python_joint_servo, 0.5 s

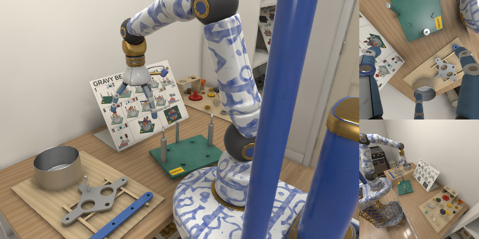R joints -44 12 -47 106 9 66 -119, 455 18 1119, 0 0 -100, -38 92 0, 142, tips 0 -89 142, 74 43 144, -74 43 144. Torso joints 585. Base. Camera -211 557 1526, 59 -66 -47, -74 -67 0
arm.servo_j([-0.767, 0.211, -0.819, 1.849, 0.164, 1.156, -2.072])
arm.gripper.move(0.142)
arm.move_thumb(0.000, -0.089, 0.142)
arm.move_index(0.074, 0.043, 0.144)
arm.move_middle(-0.074, 0.043, 0.144)
torso.move(0.585)
base.move(0.000, 0.000, 0.000)

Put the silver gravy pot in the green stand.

arm.servo_j([-0.784, 0.464, -0.705, 1.657, 0.328, 1.139, -2.187])
arm.move_thumb(0.000, -0.091, 0.142)
arm.move_index(0.079, 0.046, 0.141)
arm.move_middle(-0.079, 0.046, 0.141)
